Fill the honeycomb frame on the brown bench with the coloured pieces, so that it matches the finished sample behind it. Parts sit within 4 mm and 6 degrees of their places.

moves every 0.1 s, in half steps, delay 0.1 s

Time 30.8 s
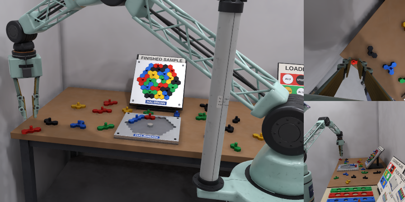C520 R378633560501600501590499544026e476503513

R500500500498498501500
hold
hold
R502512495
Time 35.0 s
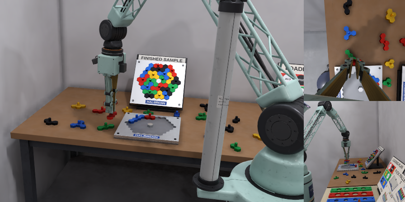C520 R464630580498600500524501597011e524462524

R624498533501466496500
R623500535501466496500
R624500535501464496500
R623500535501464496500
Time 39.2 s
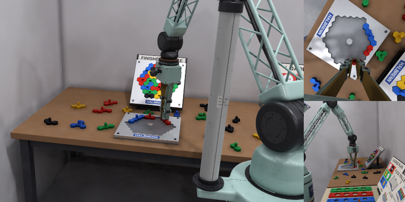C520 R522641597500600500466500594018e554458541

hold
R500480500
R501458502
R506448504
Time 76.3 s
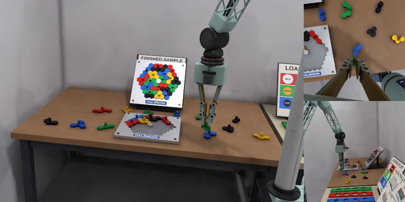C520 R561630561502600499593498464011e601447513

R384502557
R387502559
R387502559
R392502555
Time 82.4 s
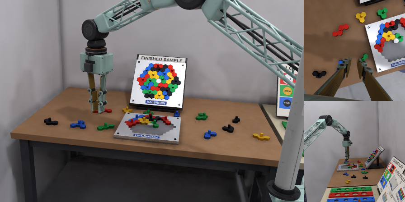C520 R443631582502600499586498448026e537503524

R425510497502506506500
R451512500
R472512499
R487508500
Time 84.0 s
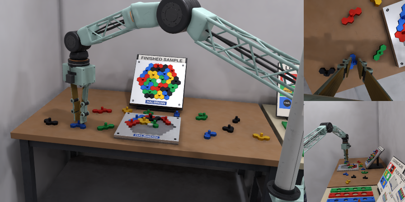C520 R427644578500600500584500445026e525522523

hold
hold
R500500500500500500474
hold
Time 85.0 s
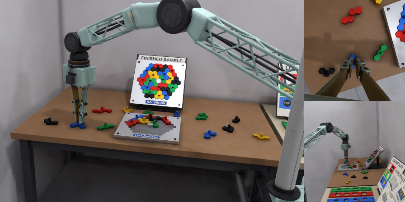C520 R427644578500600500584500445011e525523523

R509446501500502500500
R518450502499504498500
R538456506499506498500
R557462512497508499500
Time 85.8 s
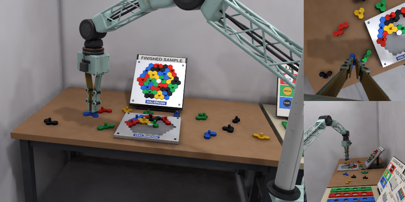C520 R444631581499600500578501438011e537501523

R622496521499518496500
R620498522499518496500
R622498521499520496500
R620498522498520494500
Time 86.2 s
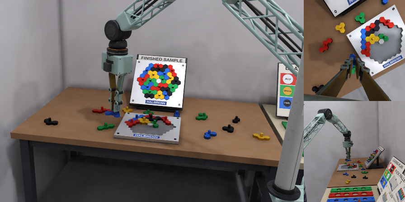C520 R468631586498600500569502428011e552486525

R620498522498518494500
R620498522499518496500
R613498520499518496500
R604500519499516496500
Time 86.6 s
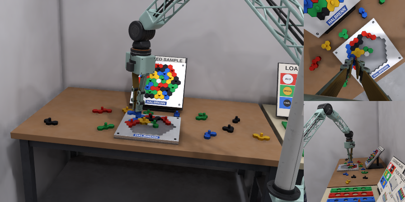C520 R493631590498600500559501419011e565475527

R586508516498514494500
R568514512499510496500
R541516509501506496500
R523514505501504496500
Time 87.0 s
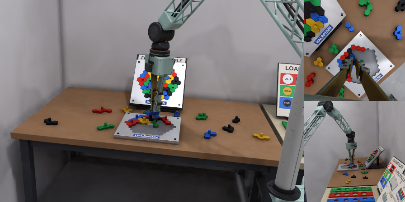C520 R512632593498600499550500413011e575470530

hold
R503502501
R500500500
hold
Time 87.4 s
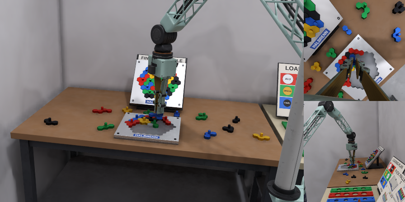C520 R515634594500600500549499413011e575470531

hold
R500504500
R500508500
R500510500
R500510500
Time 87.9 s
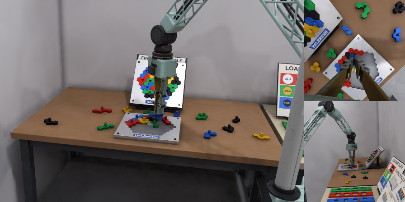C520 R515635594500600500549500413011e575471531

R500510500
R500512500501500502500
R500512500
R500512500
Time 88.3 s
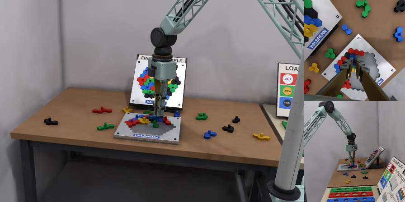C520 R515637594500600500549500413011e574472532

R500512500
R500510500
R500510500
R500512500
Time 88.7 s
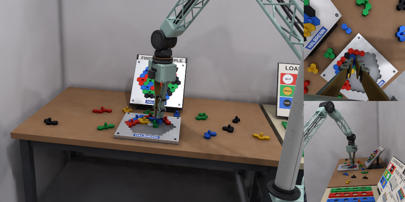C520 R515640594500600500549500413011e574473533

R500512500
R500510500
R499506498
R499504498
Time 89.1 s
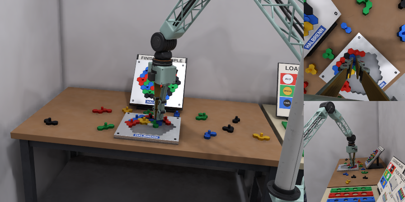C520 R515642594500600500549500413011e573474534

R500502500
hold
hold
R500502500500500500510
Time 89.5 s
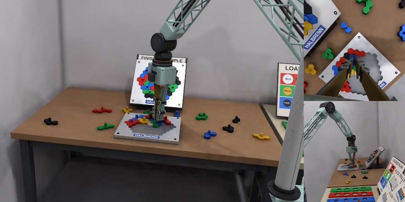C520 R515642594500600500549500413011e573474534

R500502500500500500508
hold
hold
hold
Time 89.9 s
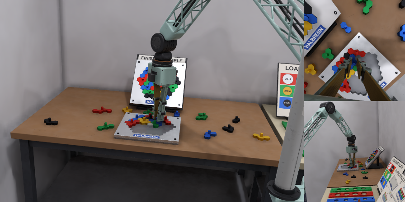C520 R515643594500600500549500413019e573474534

hold
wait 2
R500478500
R500458500
R508450499
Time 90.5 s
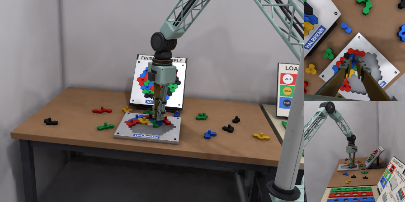C520 R515640594499600500549500413019e573474533

R518460498499502498507
R540472492
R561482487500504500500
R585492483500504500500
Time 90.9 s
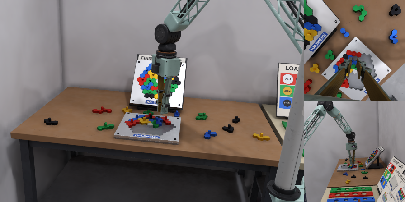C520 R520632593500600500548500412024e578468530

R603496481497506499500
R617498478497506499500
R624500478499506498500
R627500475499506498500
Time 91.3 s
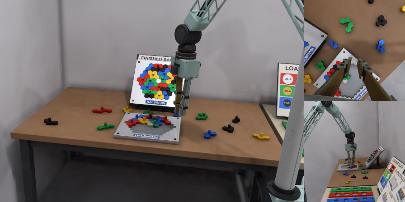C520 R542632589498600500544501410026e590460528

R627500477499506496500
R627500477499508496500
R627498475498508494500
R627500475498506494500
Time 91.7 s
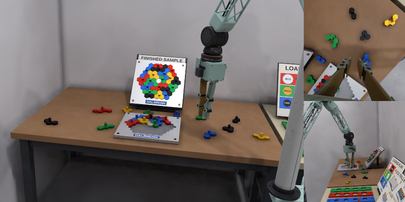C520 R568632584498600501539502408026e604452525

R627500475496506495500
R627500477499508496500
R627500477499508496500
R627500477498506494500
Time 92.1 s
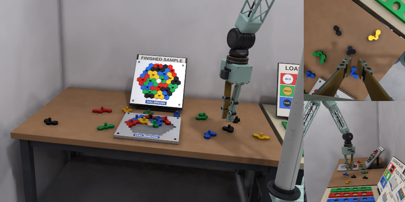C520 R594632579497600501535501406026e619446523

R626500477498506494500
R619500477498506494500
R611500478498506494500
R591504483498506494500
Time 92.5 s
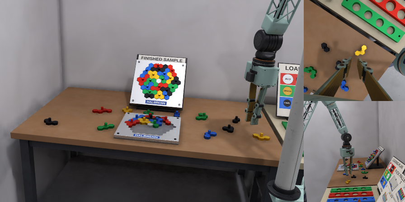C520 R619632574497600500531501405026e634442522

R571508486
R545510490500502494500
R525510498
R510506499
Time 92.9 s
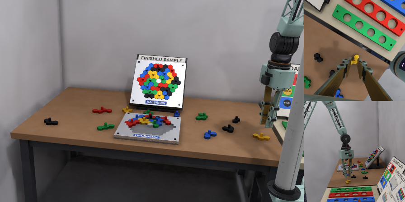C520 R632633571498600500529501404026e642442522

hold
hold
hold
R496514499
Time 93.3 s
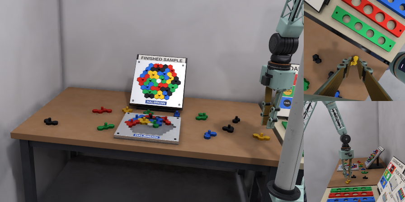C520 R633634571500600500529500404026e642442522

R489526500
R485532499
R486528496
R490526497
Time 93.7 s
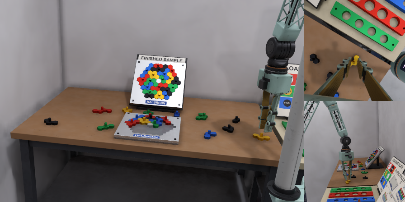C520 R631639571500600500529500404026e640444527

R496526499
R498522501
R498516501
R500508500
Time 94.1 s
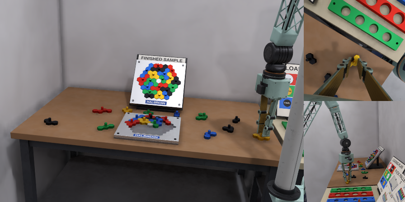C520 R630643571500600500529500404026e638447532

hold
hold
R500500500500500500474
hold
hold
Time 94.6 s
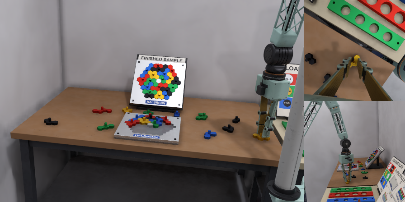C520 R630644571500600500529500404026e637448533

hold
hold
hold
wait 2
R500482500
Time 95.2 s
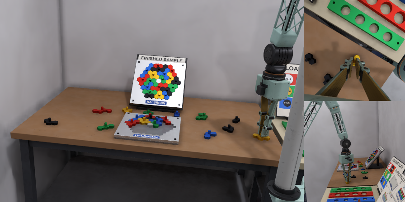C520 R630644571500600500529500404011e637448533

R498464501
R492448501500496500500
R480448505500490500500
R458456506498480501500
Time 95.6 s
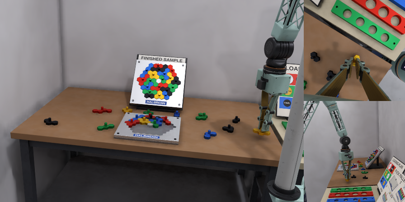C520 R629637571500600500530500405011e638444526

R436466510498470501500
R410482515498458501500
R391492517498448501500
R376500520501440502500
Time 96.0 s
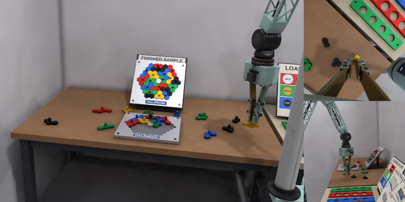C520 R614630573501600500552499415011e632442520

R369502520499436504500
R367500519500436506500
R367502521498436507500
R367502519498436507500
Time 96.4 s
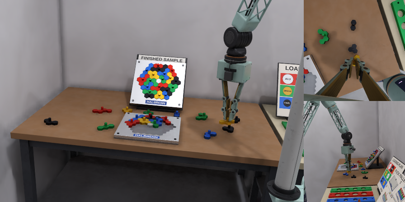C520 R588630577503600500584497446011e617446521

R366502522500434506500
R366500522500434506500
R366500522500436506500
R366504522500436506500
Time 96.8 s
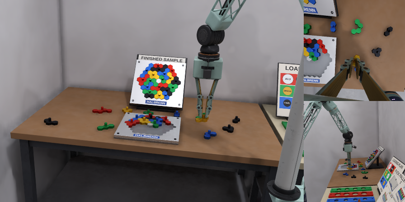C520 R561630581503600499599497490011e603451523

R367502521500436506500
R373502519500438506500
R383504518500444506500
R402510517502454506500
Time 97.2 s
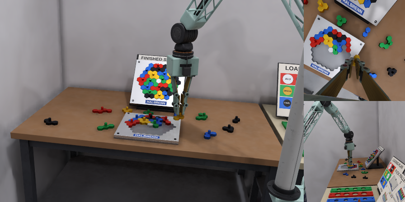C520 R534630585502600499594498534011e588459525

R426516513502464506500
R452518508502476506500
R474516505499486504500
R491508503
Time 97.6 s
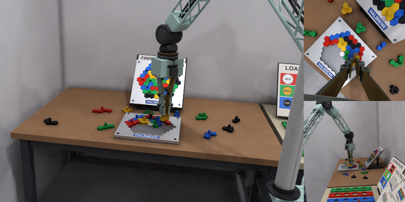C520 R520633588501600500584499554011e579466527

hold
R500500500501500502500
hold
hold
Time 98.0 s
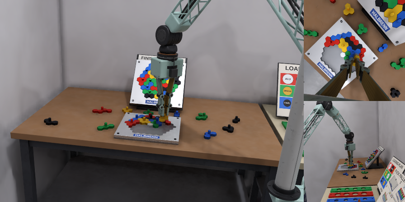C520 R520634588500600499583500556011e578466528

R500502500
R500504500
R500508500
R500510500
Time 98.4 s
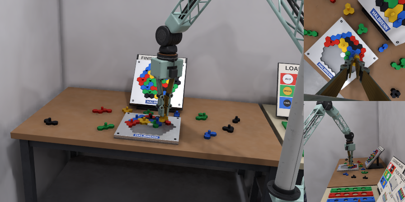C520 R520634588500600500583500556011e578467528

R500512500
R500512500
R500512500
R500510500
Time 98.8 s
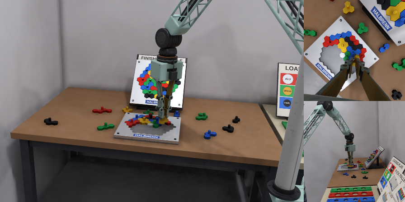C520 R520637588500600499583500556011e577468529

R500510500
R500510500
R500512500
R500512500
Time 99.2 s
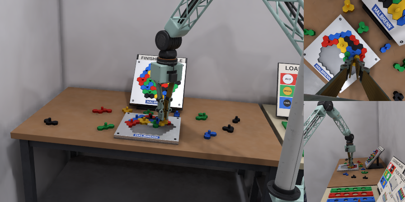C520 R520639588500600499583500556011e576469530

R500512500
R501510502
R499510503
R499508503
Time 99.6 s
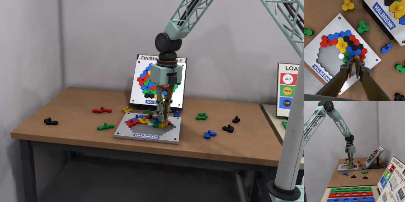C520 R520641588500600500583500556011e575470530

R500506500
hold
hold
R500502500500500500510
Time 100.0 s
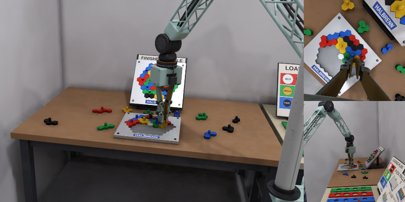C520 R520642588500600500583500556011e575471531

R500502500500500500508
hold
hold
hold
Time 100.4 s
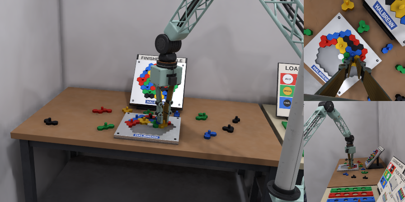C520 R520642588500600500583500556019e575471531

hold
R500478500
R502458499
R508450499500502500500
R518460502500506500507
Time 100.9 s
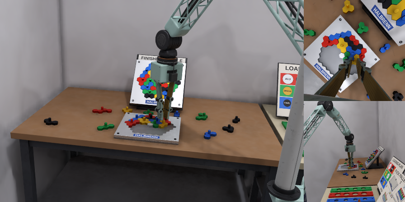C520 R520637588500600500583500556019e577469529

R539472503500512500500
R561482504500518500500
R584492504499524498500
R600498507499530498500
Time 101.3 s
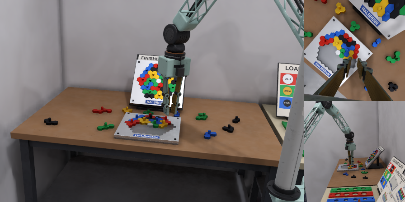C520 R529632589499600500588501547026e583463527

R615500507497534499500
R622500508499536498500
R624500510499536498500
R623498508499536498500
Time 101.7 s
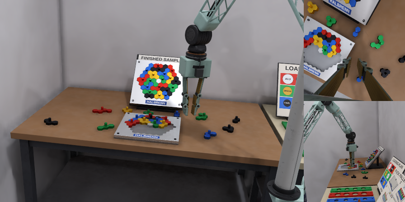C520 R553632590499600500597501524026e596457528

R626500509499536496500
R623500508499536496500
R617500508499534496500
R608500507500532494500
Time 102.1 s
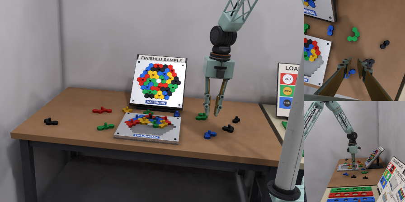C520 R578632592497600500600503499026e611452530

R591502506500526494500
R570506505500520494500
R546512503499514496500
R524512502
